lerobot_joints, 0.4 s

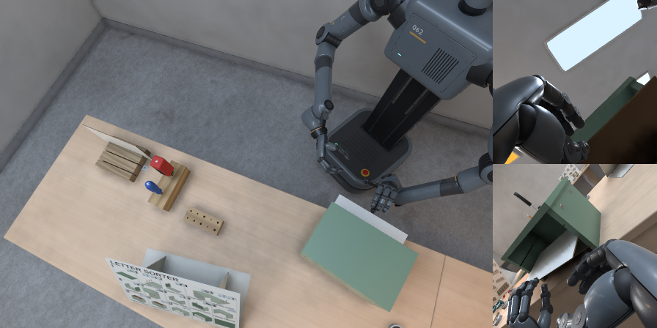R joints 8 34 -38 110 91 -29 32, 454 58 78, -31 94 -12, 94 28 -17, 36, tips 17 21 124, 26 73 125, 6 73 124, -15 73 121. L joints 10 42 -63 68 -107 -103 137, 480 250 64, 94 30 18, 12 21 -97, 16, tips 17 -31 123, 25 -63 125, 6 -63 124, -14 -63 121. Torso joints 623. Base. Camera 886 170 1094, -14 -32 -94, -78 61 -9
{"right_j1.pos": 8.2, "right_j2.pos": 34.1, "right_j3.pos": -38.4, "right_j4.pos": 110.3, "right_j5.pos": 90.7, "right_j6.pos": -29.5, "right_j7.pos": 32.4, "right_grip.pos": 37, "right_thumb_x.pos": 16.6, "right_thumb_y.pos": 20.5, "right_thumb_z.pos": 123.6, "right_index_x.pos": 25.9, "right_index_y.pos": 73.0, "right_index_z.pos": 124.8, "right_middle_x.pos": 5.6, "right_middle_y.pos": 73.1, "right_middle_z.pos": 124.4, "right_ring_x.pos": -14.9, "right_ring_y.pos": 73.1, "right_ring_z.pos": 120.9, "left_j1.pos": 10.2, "left_j2.pos": 41.8, "left_j3.pos": -62.6, "left_j4.pos": 68.1, "left_j5.pos": -107.2, "left_j6.pos": -102.7, "left_j7.pos": 136.9, "left_grip.pos": 17, "left_thumb_x.pos": 16.7, "left_thumb_y.pos": -30.6, "left_thumb_z.pos": 123.3, "left_index_x.pos": 25.0, "left_index_y.pos": -63.3, "left_index_z.pos": 124.8, "left_middle_x.pos": 5.6, "left_middle_y.pos": -63.0, "left_middle_z.pos": 124.5, "left_ring_x.pos": -14.0, "left_ring_y.pos": -63.2, "left_ring_z.pos": 120.7, "t1.pos": 622.7, "forward.pos": 0.0, "left.pos": 0.0, "turn_left.pos": 0.0}

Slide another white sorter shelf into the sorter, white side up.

{"right_j1.pos": 8.2, "right_j2.pos": 34.2, "right_j3.pos": -38.5, "right_j4.pos": 110.4, "right_j5.pos": 90.5, "right_j6.pos": -29.4, "right_j7.pos": 32.6, "right_grip.pos": 37, "right_thumb_x.pos": 16.6, "right_thumb_y.pos": 20.5, "right_thumb_z.pos": 123.6, "right_index_x.pos": 25.9, "right_index_y.pos": 73.0, "right_index_z.pos": 124.8, "right_middle_x.pos": 5.6, "right_middle_y.pos": 73.1, "right_middle_z.pos": 124.4, "right_ring_x.pos": -14.9, "right_ring_y.pos": 73.1, "right_ring_z.pos": 120.9, "left_j1.pos": 9.6, "left_j2.pos": 43.8, "left_j3.pos": -63.2, "left_j4.pos": 71.9, "left_j5.pos": -105.0, "left_j6.pos": -100.2, "left_j7.pos": 135.6, "left_grip.pos": 11, "left_thumb_x.pos": 16.7, "left_thumb_y.pos": -33.6, "left_thumb_z.pos": 123.3, "left_index_x.pos": 24.5, "left_index_y.pos": -58.8, "left_index_z.pos": 124.8, "left_middle_x.pos": 5.6, "left_middle_y.pos": -59.0, "left_middle_z.pos": 124.5, "left_ring_x.pos": -14.0, "left_ring_y.pos": -60.2, "left_ring_z.pos": 120.7, "t1.pos": 622.2, "forward.pos": 0.0, "left.pos": 0.0, "turn_left.pos": 0.0}
